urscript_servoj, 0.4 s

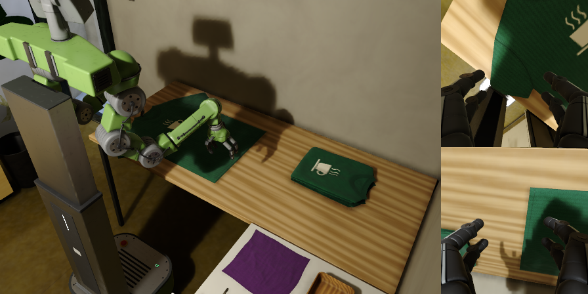R joints 22 -25 58 82 131 128 17, 446 -356 187, 18 -13 -97, -6 99 -14, 91, tips 18 -55 147, 18 53 147, -18 53 147, -18 -53 147. L joints 3 -28 69 70 123 144 -108, 437 214 180, 0 0 -100, 67 -75 0, 90, tips 18 52 147, 18 -54 148, -18 -54 148, -18 54 148. Torso joints 804. Base. Camera -651 -1101 1305, 63 44 -64, 57 -82 0
servoj([0.3777, -0.4368, 1.0078, 1.4378, 2.2885, 2.2384, 0.3049]) # right
rq_move(70) # right
set_thumb([0.018, -0.055, 0.147]) # right
set_index([0.018, 0.053, 0.147]) # right
set_middle([-0.018, 0.053, 0.147]) # right
set_ring([-0.018, -0.053, 0.147]) # right
servoj([0.0469, -0.4864, 1.1981, 1.2206, 2.1498, 2.5100, -1.8799]) # left
rq_move(72) # left
set_thumb([0.018, 0.052, 0.147]) # left
set_index([0.018, -0.054, 0.148]) # left
set_middle([-0.018, -0.054, 0.148]) # left
set_ring([-0.018, 0.054, 0.148]) # left
set_torso([0.804])
set_base([0.000, 0.000, 0.0000])

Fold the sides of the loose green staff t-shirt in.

servoj([0.3616, -0.3747, 0.9812, 1.3309, 2.3612, 2.1825, 0.0496]) # right
rq_move(77) # right
set_thumb([0.018, -0.052, 0.147]) # right
set_index([0.018, 0.052, 0.147]) # right
set_middle([-0.018, 0.052, 0.147]) # right
set_ring([-0.018, -0.052, 0.147]) # right
servoj([0.0958, -0.3708, 1.0611, 1.2069, 2.2043, 2.4359, -1.6963]) # left
rq_move(85) # left
set_thumb([0.018, 0.050, 0.147]) # left
set_index([0.018, -0.048, 0.147]) # left
set_middle([-0.018, -0.048, 0.147]) # left
set_ring([-0.018, 0.048, 0.147]) # left
set_base([0.000, 0.000, 0.0002])
